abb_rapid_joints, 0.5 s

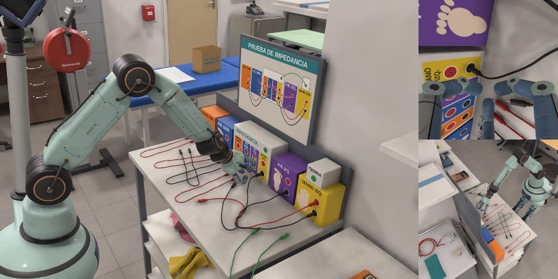R joints 6 30 105 -49 -11 -117, 636 -33 925, 68 6 -73, -71 31 -63, 20, tips 0 -18 132, 15 9 132, -16 9 132. Torso joints 258. Camera -59 -963 1677, 44 77 -47, 87 -49 1
MoveAbsJ [5.8,30.5,105.3,-49.0,-10.8,-117.1], vmax, fine, tool0;
g_MoveTo 19.8;
Set_thumb [0.0,-17.9,132.2];
Set_index [15.3,9.1,132.3];
Set_middle [-15.6,9.1,132.3];
Set_torso [257.8];

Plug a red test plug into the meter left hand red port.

MoveAbsJ [3.2,28.4,105.7,-44.6,-1.4,-103.6], vmax, fine, tool0;
g_MoveTo 20.4;
Set_thumb [0.0,-18.1,132.0];
Set_index [15.7,9.2,132.3];
Set_middle [-16.0,9.3,132.3];
